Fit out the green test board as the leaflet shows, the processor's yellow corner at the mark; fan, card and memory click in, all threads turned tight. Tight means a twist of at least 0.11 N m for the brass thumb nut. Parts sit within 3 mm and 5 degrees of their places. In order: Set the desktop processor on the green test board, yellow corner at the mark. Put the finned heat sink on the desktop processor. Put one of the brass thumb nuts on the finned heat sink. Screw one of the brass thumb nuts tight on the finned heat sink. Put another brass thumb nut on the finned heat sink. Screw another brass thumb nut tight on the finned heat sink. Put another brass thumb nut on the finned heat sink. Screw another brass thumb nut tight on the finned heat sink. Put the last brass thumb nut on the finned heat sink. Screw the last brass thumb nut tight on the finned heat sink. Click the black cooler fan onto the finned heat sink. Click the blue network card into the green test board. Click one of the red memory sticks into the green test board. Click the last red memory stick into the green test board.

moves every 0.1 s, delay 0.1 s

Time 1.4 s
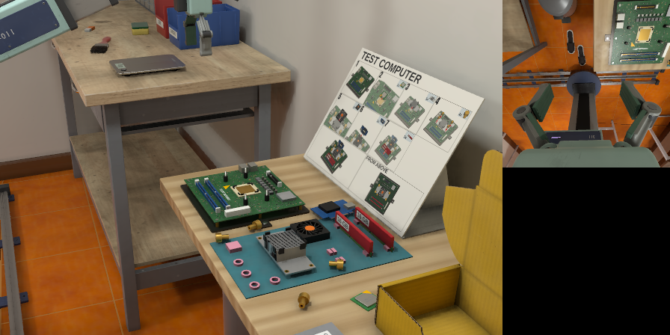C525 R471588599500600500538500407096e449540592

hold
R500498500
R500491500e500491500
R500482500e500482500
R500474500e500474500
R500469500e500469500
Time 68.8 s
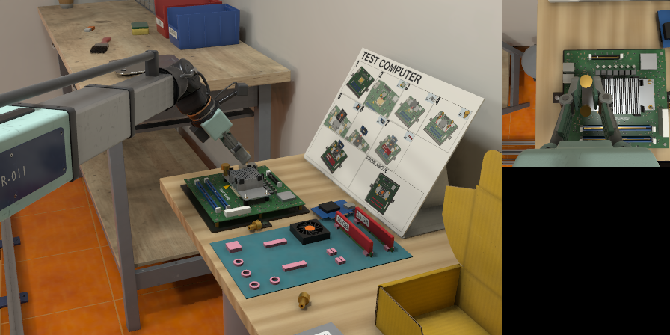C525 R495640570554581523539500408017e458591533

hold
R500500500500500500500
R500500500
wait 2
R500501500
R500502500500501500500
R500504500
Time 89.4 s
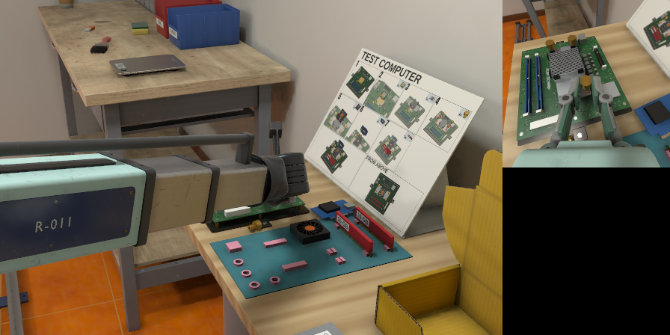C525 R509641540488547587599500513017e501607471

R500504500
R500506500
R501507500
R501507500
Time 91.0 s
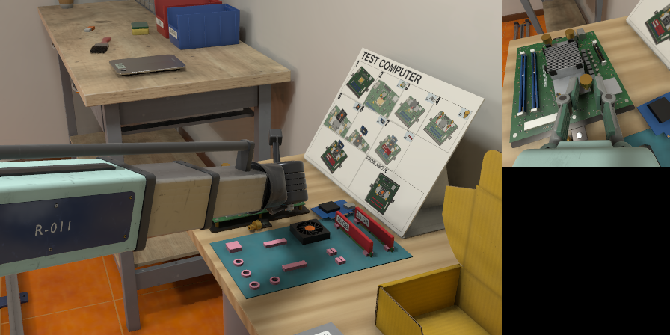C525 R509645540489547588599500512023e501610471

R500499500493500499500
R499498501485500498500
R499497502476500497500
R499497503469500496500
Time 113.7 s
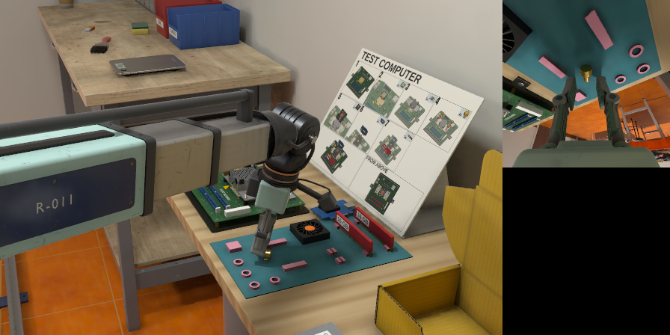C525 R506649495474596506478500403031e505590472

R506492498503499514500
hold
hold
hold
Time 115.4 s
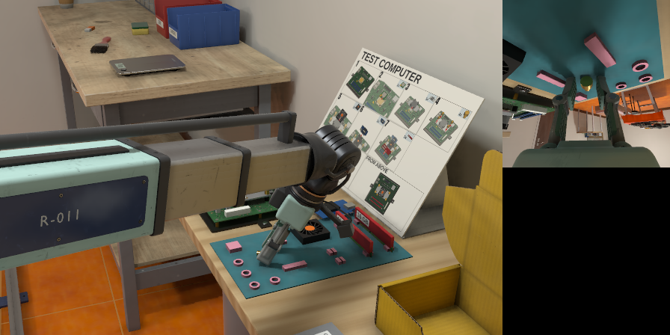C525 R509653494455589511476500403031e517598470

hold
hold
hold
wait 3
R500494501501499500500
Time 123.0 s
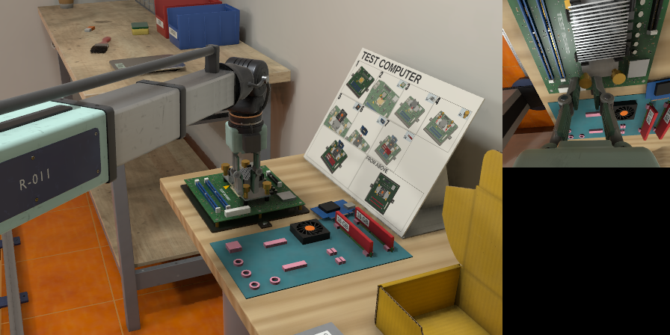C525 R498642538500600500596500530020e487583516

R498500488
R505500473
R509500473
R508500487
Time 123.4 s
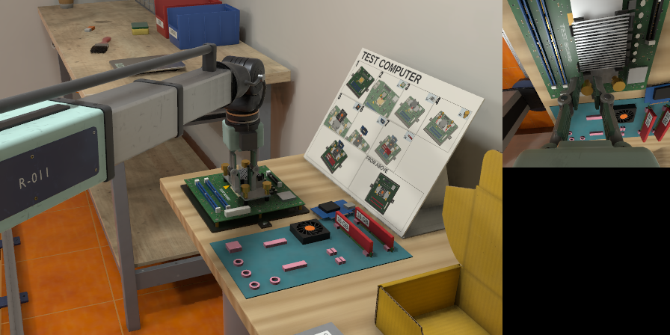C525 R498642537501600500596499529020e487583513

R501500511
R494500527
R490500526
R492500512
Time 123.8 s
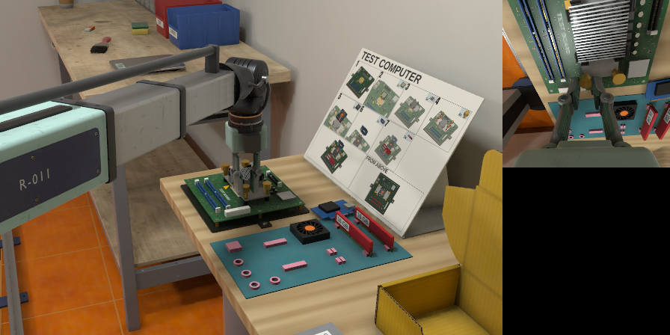C525 R498642540500600499596500530019e486583519

R499500488
R506500472
R509500473
R508500488
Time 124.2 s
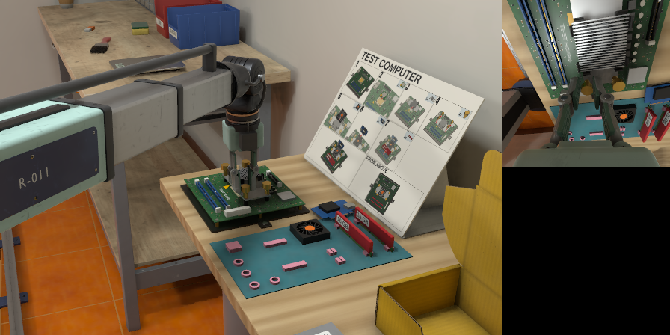C525 R498642538501600500596499529020e486583516

R501500511
R494500527
R490500526
R492500512
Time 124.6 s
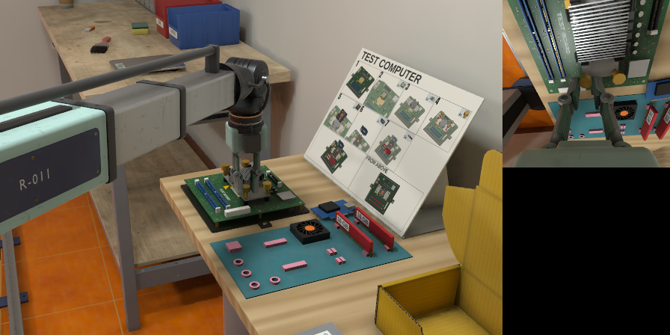C525 R498642538500600500596500530019e487583516

R499500488
R506500472
R509500473
R507500488
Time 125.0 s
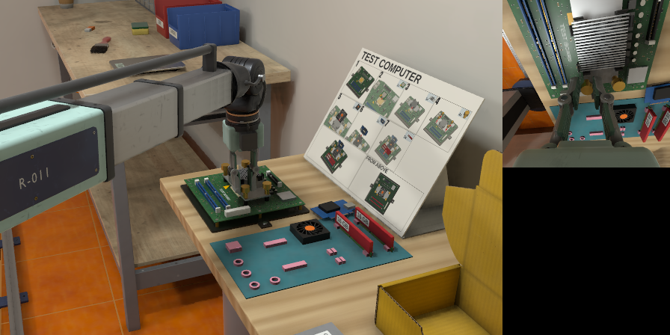C525 R498642537501600500596499529020e487583513

R501500511
R494500528
R491500526
R492500512
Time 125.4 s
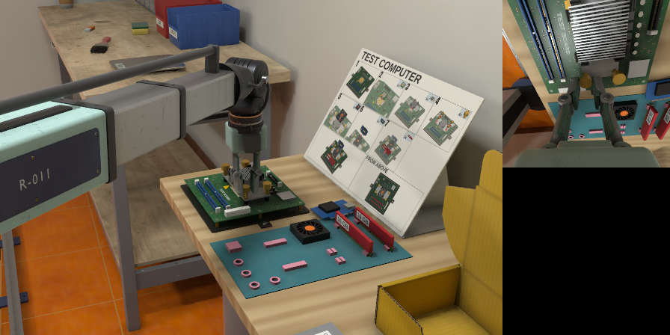C525 R498642538500600500596500529020e487583516

R498500488
R505500472
R509500473
R508500487
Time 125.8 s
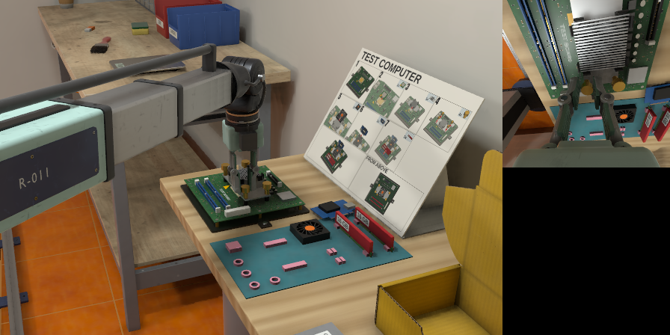C525 R498642538501600500596499529020e486583516

R501500511
R494500527
R490500526
R492500512
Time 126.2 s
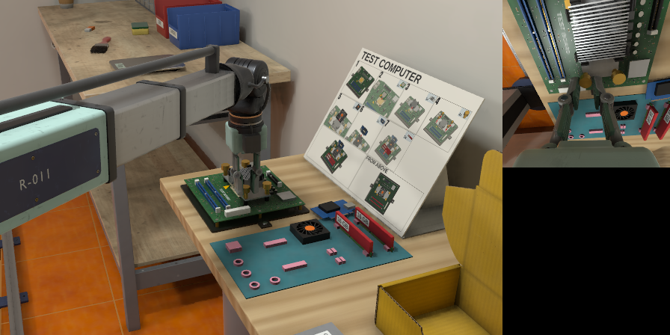C525 R498642538500600500596500530019e487583516

R498500488
R506500472
R509500473
R508499488
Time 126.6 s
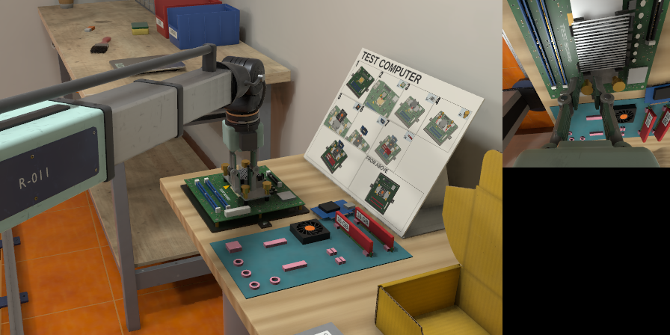C525 R498642538501600500596499529020e486583516

R501500511
R494500527
R490500526
R492500512
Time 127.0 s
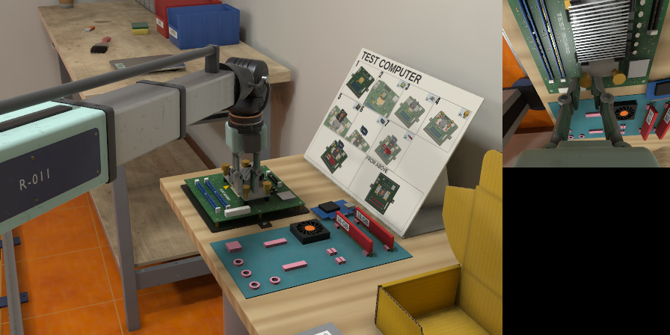C525 R498642538500600500596500529019e487583516

R499500488
R506500472
R509500473
R508500488
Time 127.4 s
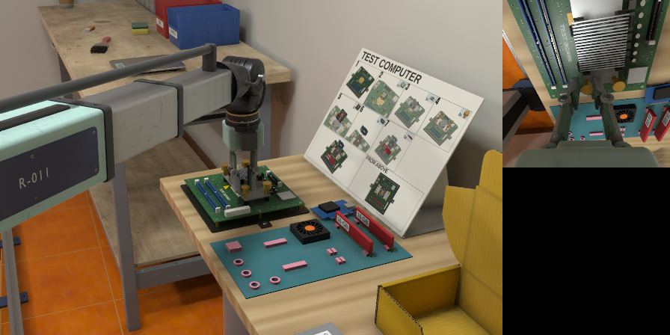C525 R498642537501600500596499529020e487583513

R501500510
R494500527
R490500527
R491501513
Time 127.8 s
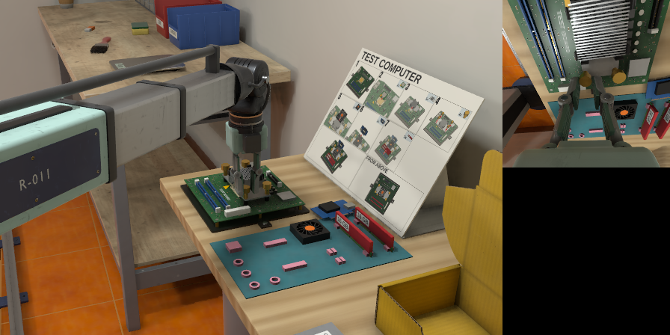C525 R498642538500600499596500530020e487583516

R499500488
R506500472
R509500472
R508500487
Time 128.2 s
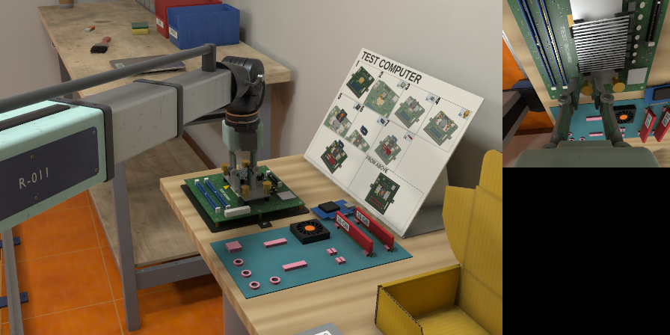C525 R498642537501600500596499529020e487583513

R501500511499500501500
R495500527
R491500524
R493500510
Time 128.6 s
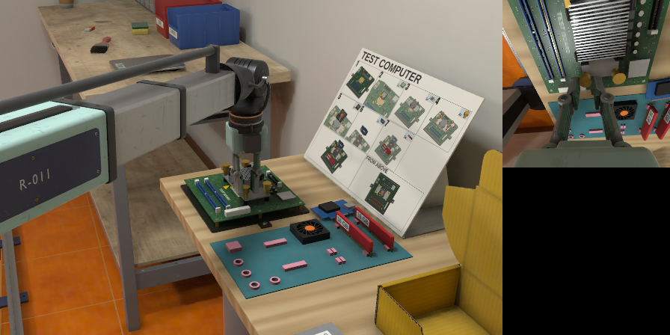C525 R498642538500600499596500530020e487583516

R498500495
R503500489
R503500490
R502500494
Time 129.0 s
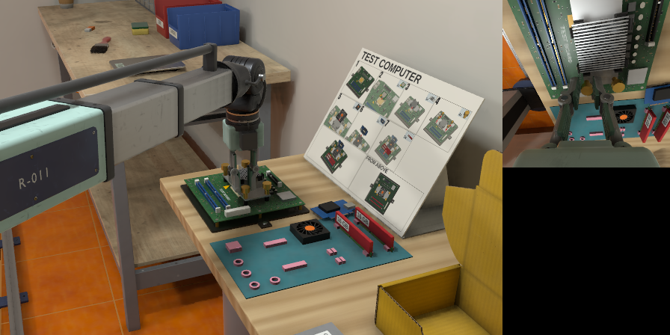C525 R497642540500600500596500530019e486583517

hold
hold
hold
R500500500500500500481
hold
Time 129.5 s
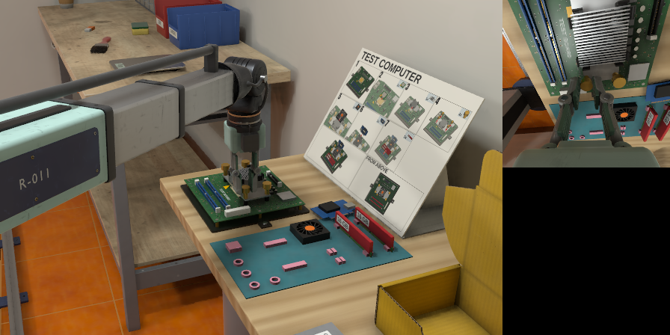C525 R498642538500600500596500529019e487583516

hold
hold
R500500500500504500500
R500500500500524500500
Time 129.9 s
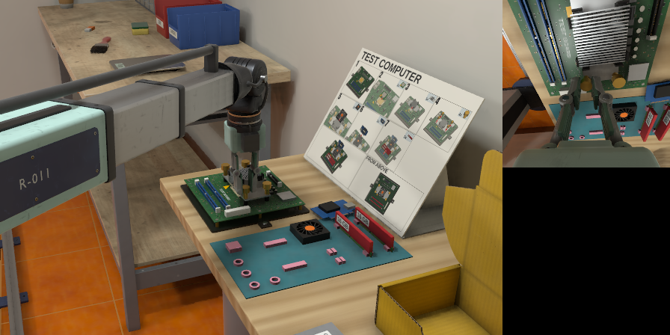C525 R498642538500600500596500529017e487583516

R500500500500546500500
R500500500500561500500
R499500500500566500500
R499500500500568500500
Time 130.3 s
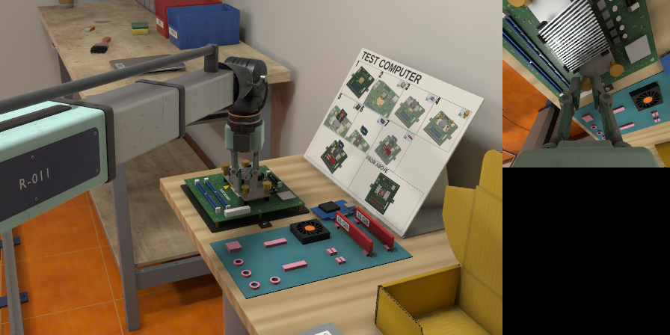C525 R498642538500600500594500466017e487583516

R499500500500569500500
R499500500500569500500
R500500500501565500500
R500500500501545500500
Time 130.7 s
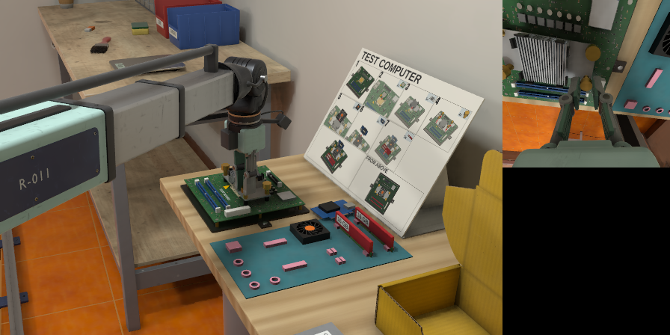C525 R498642538500600499548499412017e487583516

R500500500501523500500
hold
hold
hold
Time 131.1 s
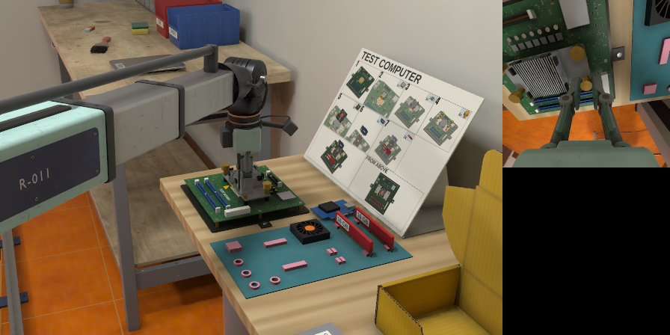C525 R498642538500600500520500402016e487583516

R500500500500501501510
R500500500500500501506
R500500500500500500500
hold
hold
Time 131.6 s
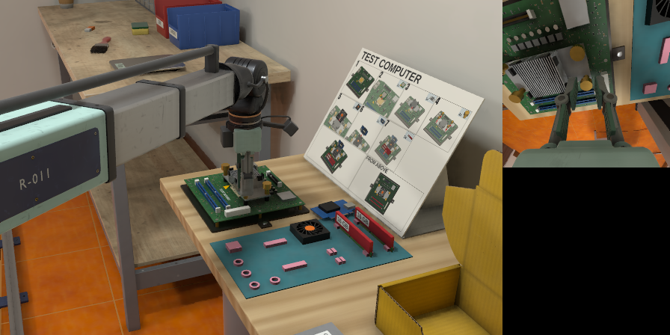C525 R498642538500600500520500402023e487583516

hold
R500493500
R501486500
R506478496500499500500
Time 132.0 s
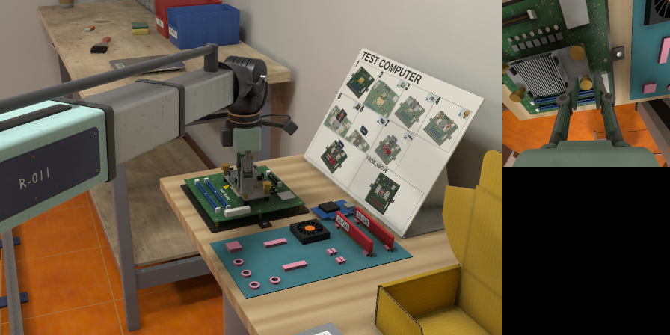C525 R498640538500600500520500402023e487581516

R514476490500498500540
R528483479499495500540
R542494470499493500540
R552506463499491500540
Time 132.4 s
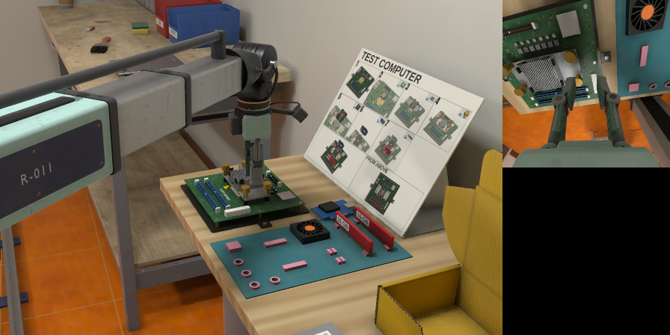C525 R506634532500600500525500403055e494576510

R556514459500491500518
R552523462500491500500
R544530468500493500500
R530529478499495500500
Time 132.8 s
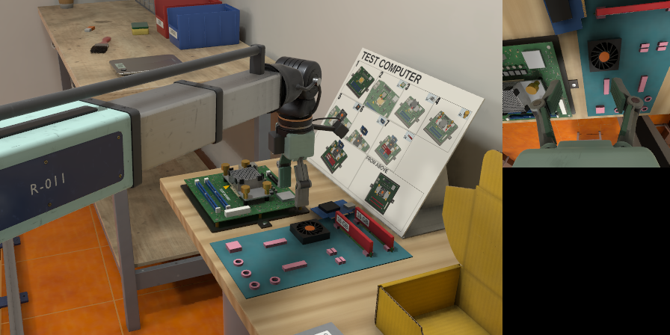C525 R525641519499600500535500406073e511582498

R518523487499497499500
R508514494
hold
hold
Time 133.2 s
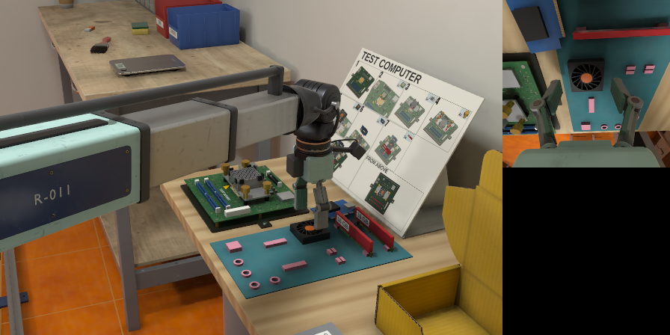C525 R529647515500600499538499407073e514587496

hold
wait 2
R499503500501500500500
R499507500
R499514500
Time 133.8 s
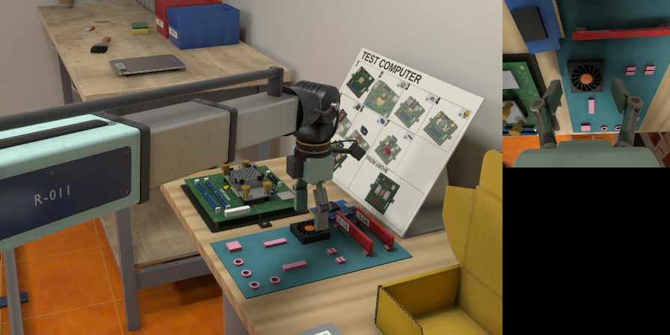C525 R529648515500600499537499407073e514588496

R499518500
R499517500
R500512500
hold
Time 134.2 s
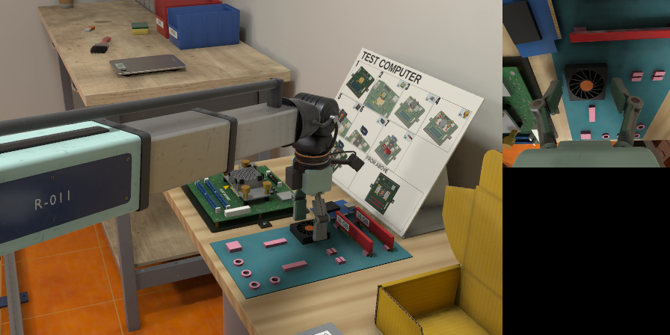C525 R529654515500600500537500407073e514592496

hold
hold
R500500500500500500460
R500500500500500500460
R500500500500500500460
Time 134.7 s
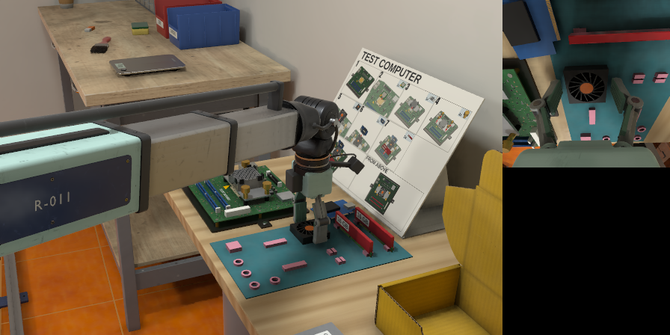C525 R529654515500600500537500407072e514594496

R500500500500500500460
R500501500500500500490
R500501500500500500490
R500501500500500500490
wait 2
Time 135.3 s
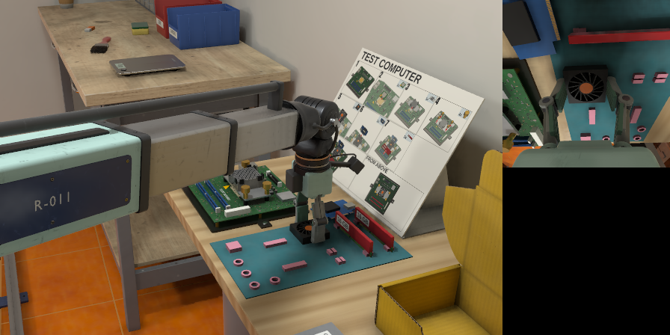C525 R529654515500600500537500407057e514594495

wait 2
R500494500
R499486502
R494471507
R488462515
R477460528
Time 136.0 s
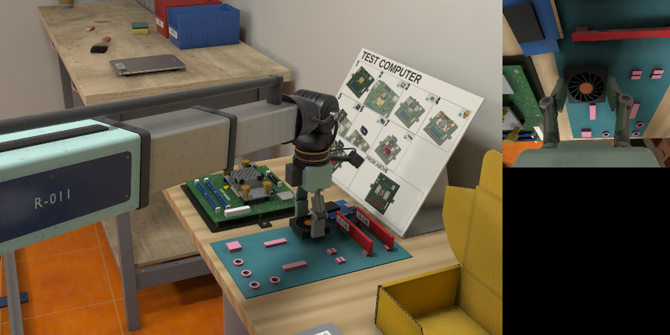C525 R529650516500600500537500407057e514590496

R467465541
R458474553
R454482558
R452489559
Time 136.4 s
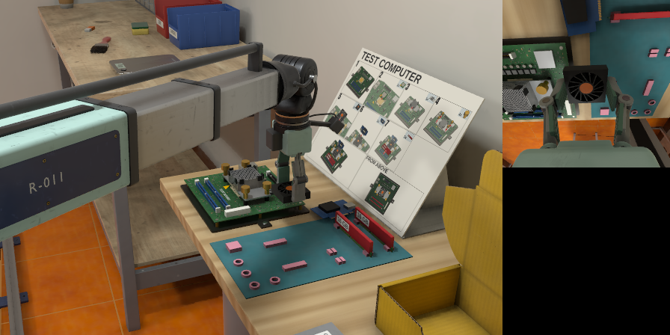C525 R518637529500600500538500407057e505579508

R454492557
R461498548
R471504536
R483509521
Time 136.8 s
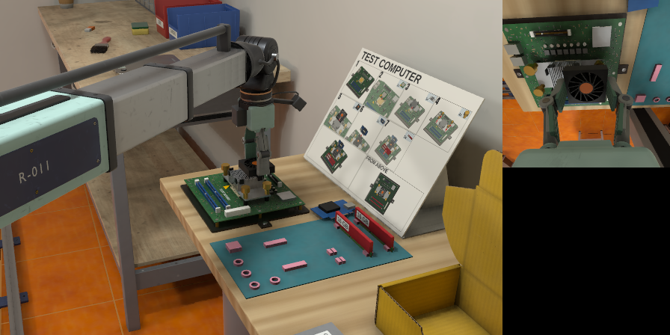C525 R502634549501600499538499407057e491576527

R492510510
R498507502
R500504500
hold
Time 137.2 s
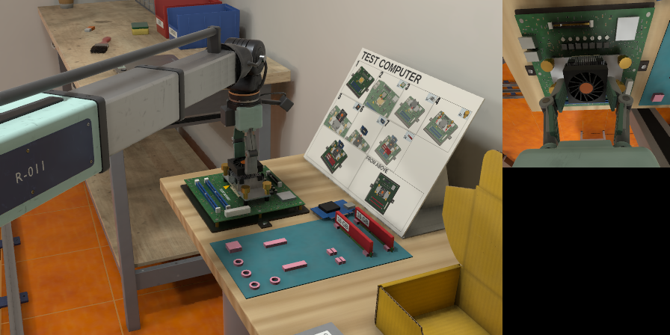C525 R498637554500600500537500407057e488579532

hold
hold
R500501500
R500503500
R500506499
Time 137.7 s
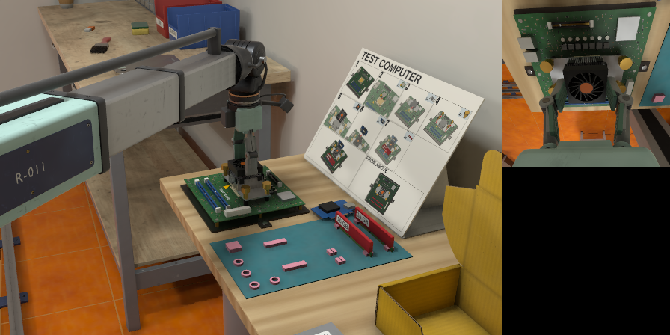C525 R498638554500600500537500407057e488579532

R500508499501500501500
R500510499
R500511500
R500511500
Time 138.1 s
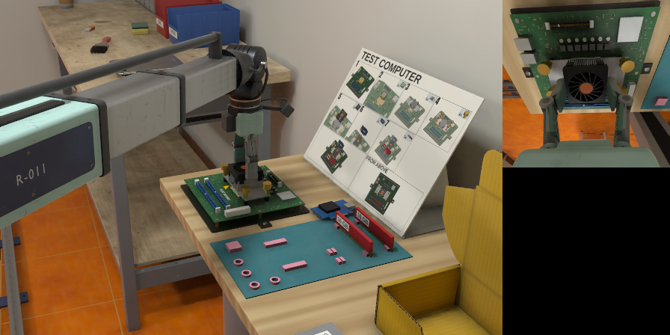C525 R498640554500600501538501407057e488581531

R500513500
hold
hold
R499509500
R499505500499500500500
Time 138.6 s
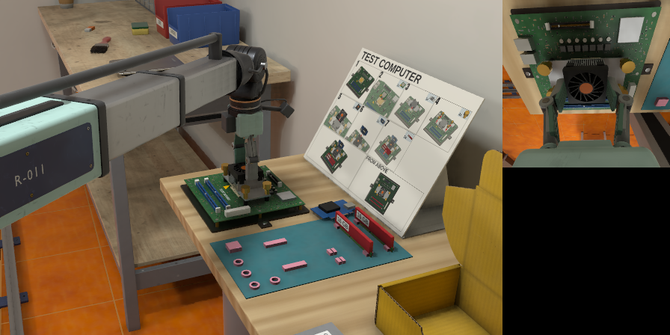C525 R498640554500600501537501407057e488582531

R499501500
R500498500
hold
hold
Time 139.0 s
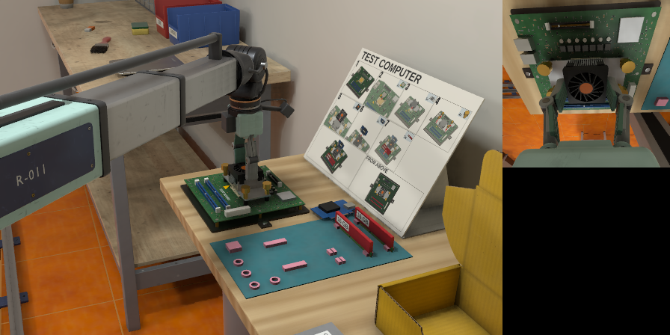C525 R498640554500600501537501407057e488581531

R499497500499500500511
hold
hold
R500499500
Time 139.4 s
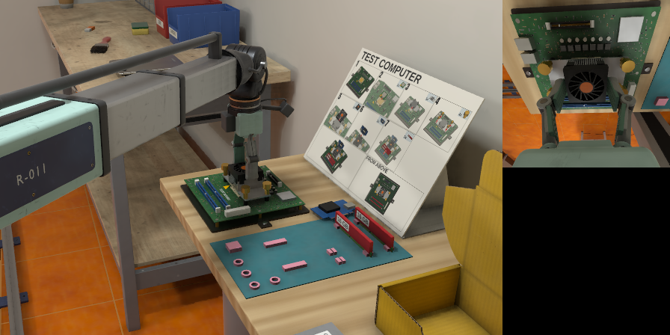C525 R497639554500600501538501407068e488581531

hold
hold
R500500499
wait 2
R500500500
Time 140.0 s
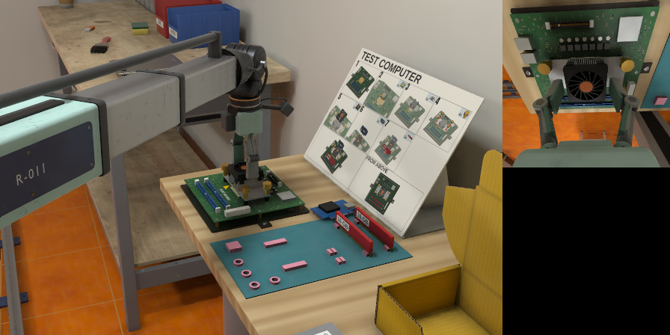C525 R498639554500600500538500407068e488581531

R500499500
R501494500500499500500
R502487499499497499528
R509479496496491498500
R517474493491483496500
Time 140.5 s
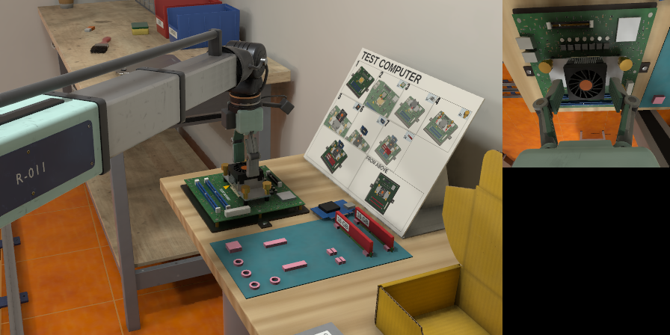C525 R498637554500600500539500408068e488579531

R528476489485472495500
R536481486479464495500
R541488484475459496500
R543493484472458498500
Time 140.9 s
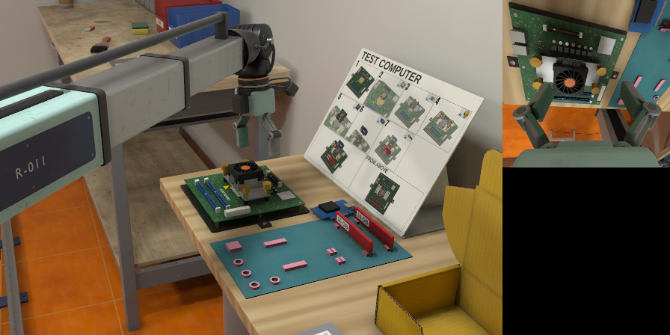C525 R508629550509598482568481429096e494572538

R543496483470459501500
R543499483468460504500
R543502483467461507500
R542506483466463509500
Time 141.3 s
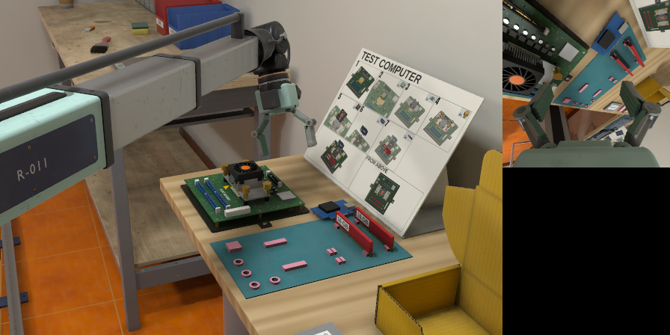C525 R524627544523587456592466481096e501578547

R541514483465466511500
R540525484466469512500
R535538487469475512500
R528546489475481511500
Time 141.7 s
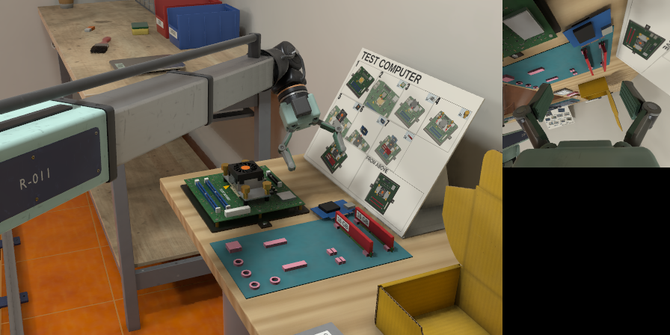C525 R536631538533571438594479527096e507588552

R518542493482487508500
R511531496489492505500
R505517498
hold
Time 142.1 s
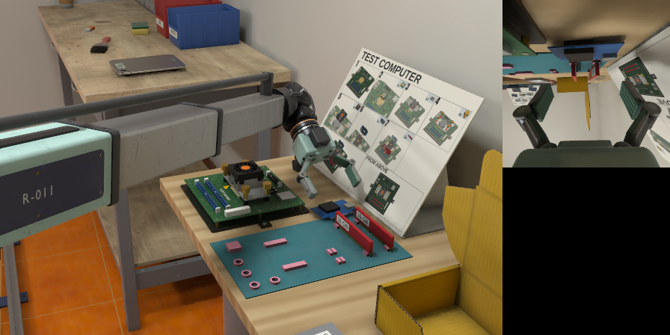C525 R544646535539558428588500547096e511608554

hold
hold
R500504501
R500508501
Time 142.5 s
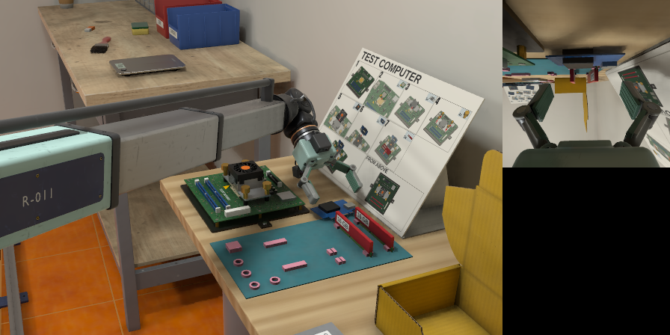C525 R545647535539557428588501548096e511610554

R500515501501500500500
R500519501
R500517500
R500512500
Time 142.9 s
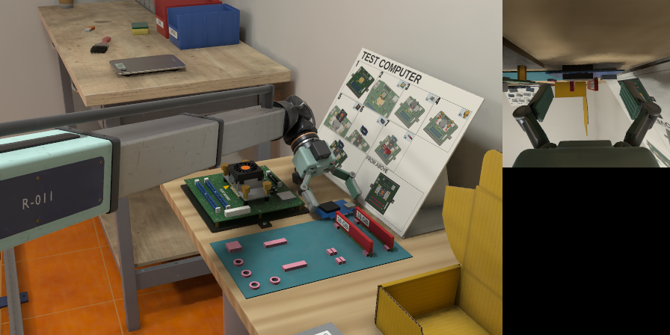C525 R545653536539558428588500548096e512615555

R499507500
R499503500
hold
R500500500500500500460
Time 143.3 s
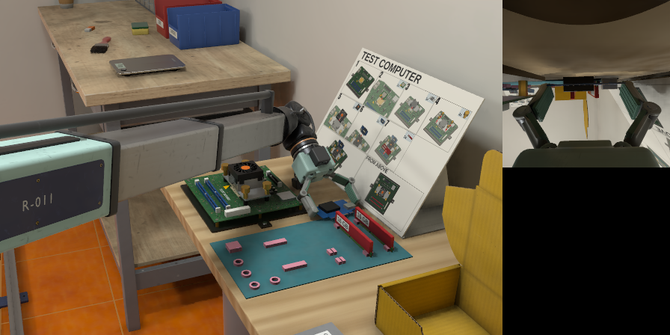C525 R545655535539558428588500548096e511617555

R500500500500500500460
R500500500500500500460
R500500500500500500460
R500500500500500500490
